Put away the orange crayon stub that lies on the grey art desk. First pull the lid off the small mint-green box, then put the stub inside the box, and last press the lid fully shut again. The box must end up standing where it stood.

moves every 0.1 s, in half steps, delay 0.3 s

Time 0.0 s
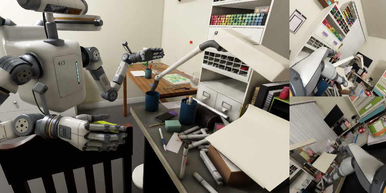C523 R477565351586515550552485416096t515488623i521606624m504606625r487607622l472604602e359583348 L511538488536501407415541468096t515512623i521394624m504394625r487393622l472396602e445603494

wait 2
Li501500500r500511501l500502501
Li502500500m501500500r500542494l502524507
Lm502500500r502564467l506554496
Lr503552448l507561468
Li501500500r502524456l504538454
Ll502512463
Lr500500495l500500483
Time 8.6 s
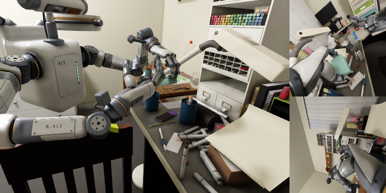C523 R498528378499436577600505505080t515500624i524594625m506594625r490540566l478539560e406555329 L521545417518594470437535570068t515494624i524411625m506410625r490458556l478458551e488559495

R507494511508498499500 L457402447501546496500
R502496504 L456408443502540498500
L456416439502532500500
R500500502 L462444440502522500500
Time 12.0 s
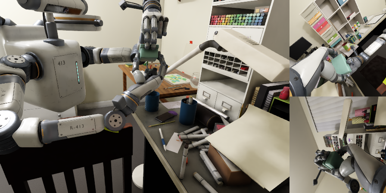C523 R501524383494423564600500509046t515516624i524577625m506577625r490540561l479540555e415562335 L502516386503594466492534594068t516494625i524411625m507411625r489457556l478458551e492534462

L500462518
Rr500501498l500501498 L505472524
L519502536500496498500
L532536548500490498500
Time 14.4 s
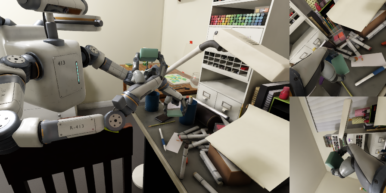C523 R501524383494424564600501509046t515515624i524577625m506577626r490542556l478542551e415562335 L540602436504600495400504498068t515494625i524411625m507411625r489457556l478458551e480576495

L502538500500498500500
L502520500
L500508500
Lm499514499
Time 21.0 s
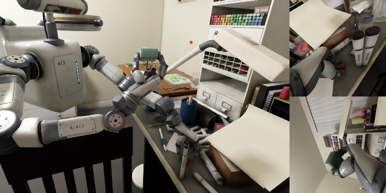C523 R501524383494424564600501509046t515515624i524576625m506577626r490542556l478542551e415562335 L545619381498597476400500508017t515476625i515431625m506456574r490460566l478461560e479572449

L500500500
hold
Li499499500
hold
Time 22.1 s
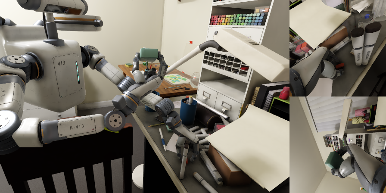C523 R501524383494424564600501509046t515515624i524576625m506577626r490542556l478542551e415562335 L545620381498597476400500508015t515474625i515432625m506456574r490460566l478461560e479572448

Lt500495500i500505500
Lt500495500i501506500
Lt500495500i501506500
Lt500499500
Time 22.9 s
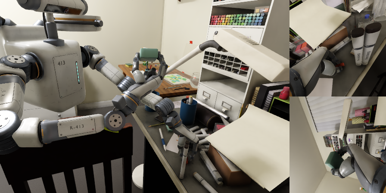C523 R501524383494424564600501509046t515515624i524576625m506577626r490542556l478542551e415562335 L545620381498597476400500508001t515465625i516441626m506457574r490460566l478461560e479572448

Lm500500497r500500497l501500497
Lm500500497r500500497
Lm500500497r500500497l500500498
Lm500500497r500500497l500500498
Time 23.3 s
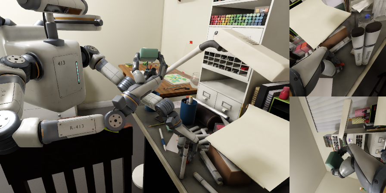C523 R501524383494424564600501509046t515515624i524576625m506577626r490542556l478542551e415562335 L545620381498597476400500508000t515463624i516442625m506456571r490460563l479461557e479572448

Lt501490497i501510497m500500497l500500498
L495486507500502500500t501495498i501505498m500500497r500499498l500499498
L490466513500504498500
L479450527497508494500r500498499
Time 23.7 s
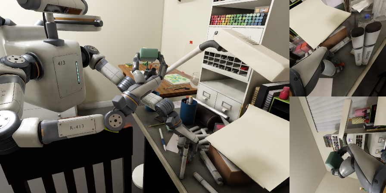C523 R501524383494424564600501509046t515515624i524576625m506577626r490542556l478542551e415562335 L545620381498597476400500508000t515463624i516442625m506456567r490460559l479460554e479572448

L467440539497514490500t501493498i501507498l500499500
L461428545498518488500t501491498i501508498
L458414548498524486500t501490497i501510497m500499499r499499499l500499499
L458406548498530484500t501489497i501511497m500499498
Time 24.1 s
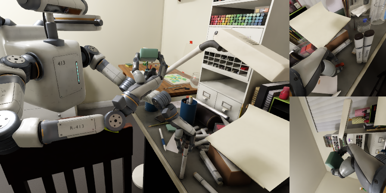C523 R501524383494424564600501509046t515515624i524576625m506577626r490542556l478542551e415562335 L542612385500597475401504513001t515464624i516441625m506456565r490459558l479459553e480575455

L459400546498532482500t501488496i502512496e517482570
L463396541500534482500t501487496i502513496r500499499l500500499
L466394537500538482500
L466392535500540482500
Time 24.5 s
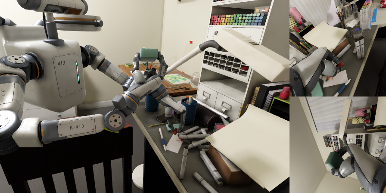C523 R501524383494424564600501509046t515515624i524576625m506577626r490542556l478542551e415562335 L532593395507596473406515531000t515463624i516441626m506455564r490458557l478458552e482578472

L468392532500540484500i502513495
L469390528502540484500
L471390526502542486500
L471388522500542488500t501489496i502510496
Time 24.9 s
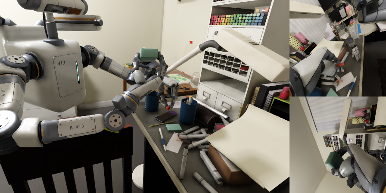C523 R501524383494424564600501509046t515515624i524576625m506577626r490542556l478542551e415562335 L524570403513595471421527555000t515463624i516441626m506455563r490457556l478458551e485572484

L472388518501540490500t501488496i502512496
L474388515503540490500t501492498i501508498
L473388510501538492500t501495499i501506499
L470388502501536494500i501506498m500501501r500501501l501500501
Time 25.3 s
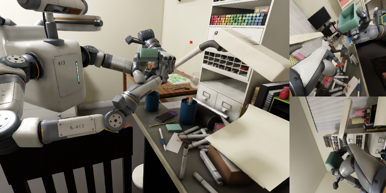C523 R501524383494424564600501509046t515515624i524576625m506577626r490542556l478542551e415562335 L518545408513594468445533576000t515463624i516441625m506455563r490457556l478458551e490560487

L469388492501534496500m500501502r500501502l501501502
L469400478499530496500
L470420457500526498500t501493498m500500502
L472452437500522500500t500494498
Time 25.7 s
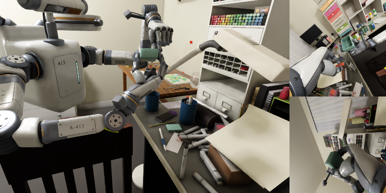C523 R501524383494424564600501509046t515515624i524576625m506577626r490542556l478542551e415562335 L511521409509594467470534589001t516464625i516441626m506456563r490457557l478458551e494544482

L476496422500518500500t501493498
L485524429500510500500t500494498
L492528451498504500500
L496522470
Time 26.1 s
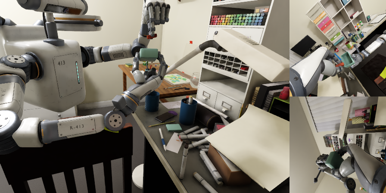C523 R501524383494423564600501509046t515515624i524576625m506577626r490542556l478542551e415562335 L504506399504594466488534593000t516464625i516441625m506456566r490458558l479459553e492528469

L498514482
L499508490
L499504496
hold
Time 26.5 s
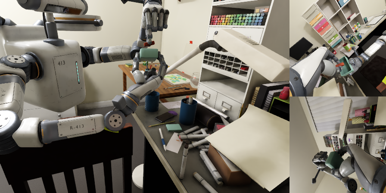C523 R501524383494424564600501509046t515515624i524576625m506577626r490542556l478542551e415562335 L503511389503594466491534594000t515464624i516441625m506456566r490458558l479459553e492531463

hold
L499512496
L499522492
L501526490
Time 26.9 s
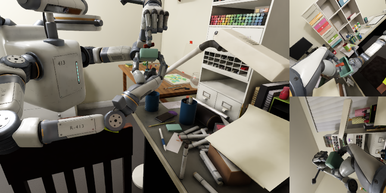C523 R501524383494424564600501509046t515515624i524576625m506577626r490542556l478542551e415562335 L502512388503594466491534593000t515464624i516441625m506456566r490458558l479459553e492531462

L501526490
L499522492
L499520494
L499512496
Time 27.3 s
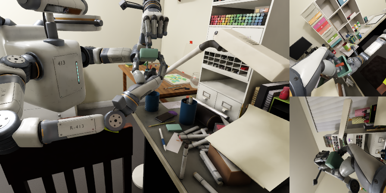C523 R501524383494424564600501509046t515515624i524576625m506577626r490542556l478542551e415562335 L503517386503594466491534593000t515464624i516441625m506456566r490458558l479459553e492535462

hold
hold
hold
Lt500497499i500503499
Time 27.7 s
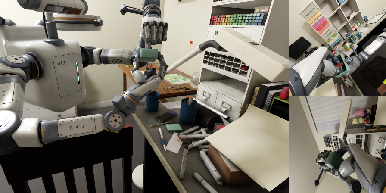C523 R501524383494424564600501509046t515515624i524576625m506577626r490542556l478542551e415562335 L502520385503594466491535593001t515464624i516441625m506456566r490458558l479459553e492538462

Lt500499500i500501500
Lt500502500i500498500
Lt500504500i500496500
Lt500504500i500496500
Lt500504500m500500501r500500501l500500501
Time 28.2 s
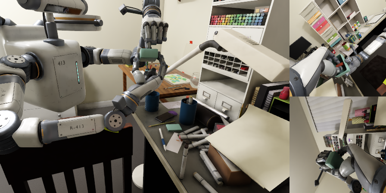C523 R501524383494424564600501509046t515515624i524576625m506577626r490542556l478542551e415562335 L502520385503594466491534593001t515465624i516441626m506456566r490458558l479459553e492538462

Lm500500502r500500502l500500503
Ll500500502
L501488504m500500502r500500502
L501468510m500500502l500501501
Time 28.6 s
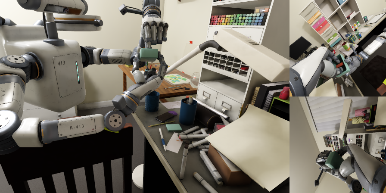C523 R501524383494424564600501509046t515515624i524576625m506577626r490542556l478542551e415562335 L502520385503594466491534593008t515469625i516436626m506456566r490458559l478459553e492538462

L503460524500496500500i499500500m500501503r500502503l500500502
L511466539502488498500m500501504r500502503
L523492553502480498500r500502503l500500502
L536534564500472500500r500500502
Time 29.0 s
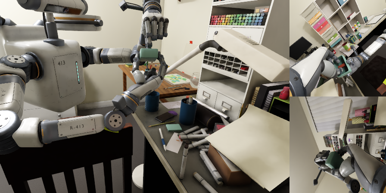C523 R501524383494424564600501509046t515515624i524576625m506577626r490542556l478542551e415562335 L502516386503594466491535593009t515470624i516436626m506456569r490458561l478460556e492535462

L545568567500464502500m500500502r500500502
L544586563500458502500l501500501
L542594557500452502500m500499502
L543598553501448504500
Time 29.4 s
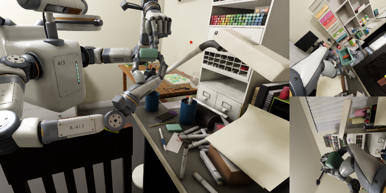C523 R501524383494424564600501509046t515515624i524576625m506577626r490542556l478542551e415562335 L509518399509594467475535590009t515470624i515436626m506457572r490460565l478460558e493536470

L541600549499448506500l500501501
L538600547499446508500
L538598544499446510500
L538600542501446510500
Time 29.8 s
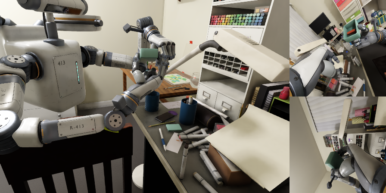C523 R501524383494424564600501509046t515515624i524576625m506577626r490542556l478542551e415562335 L519539412519594471443535574009t515470624i515436626m506456574r490460566l479460559e492552486

L537602540501448510500
L537604540502446512500
L537604538502448512500e481532509
L537608536504450512500
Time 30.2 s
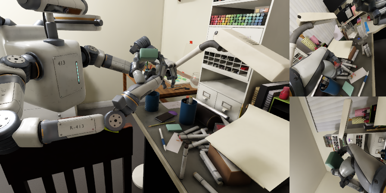C523 R501524383494424564600501509046t515515624i524576625m506577626r490542556l478542551e415562335 L527561422523595478416531545009t515470624i515436626m506456574r490460566l478461559e487563496

L535610536504454512500
L533610534504458512500
L528608529503466510500
L523600523503476508500
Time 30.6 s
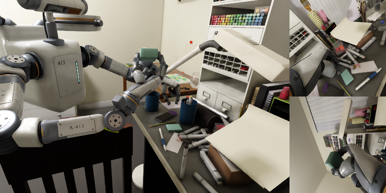C523 R501524383494424564600501509046t515515624i524576625m506577626r490542556l478542551e415562335 L535585430521597487403522509009t515470624i515436626m506456574r490460566l478461559e482571499

L516580516502486504500
L507554509e492510501
L502526502
L500508502
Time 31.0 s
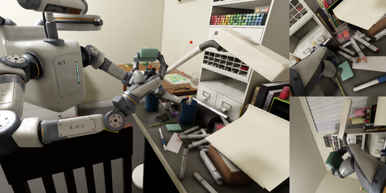C523 R501524383494424564600501509046t515515624i524576625m506577626r490542556l478542551e415562335 L541607437517598493402516488009t515470624i515436626m506456574r490460566l478461559e478579497

hold
hold
hold
Lt500502500i500498500
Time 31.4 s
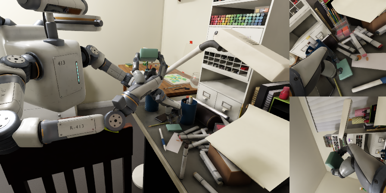C523 R501524383494424564600501509046t515515624i524576625m506577626r490542556l478542551e415562335 L542613438517598494402516487009t515470624i515436626m506456574r490460566l478461559e476581497

Lt500510502i500488502m499499511
Lt500525502i502475502m498491532
Lt500535500i505468500m498464547
Lt500532496i508471496m498442538
Lt500520496m502452518
Lm502469503
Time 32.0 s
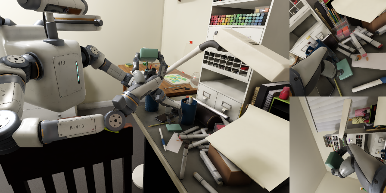C523 R501524383494424564600501509046t515515624i524576625m506577626r490542556l478542551e415562335 L541612438517598494402516487025t515480626i515423628m506456588r490460566l478461559e476581497

Lm502488499
hold
L502506498503500506500t500496502i501502500m500504500
L502514498506500515500i501502500m500505500
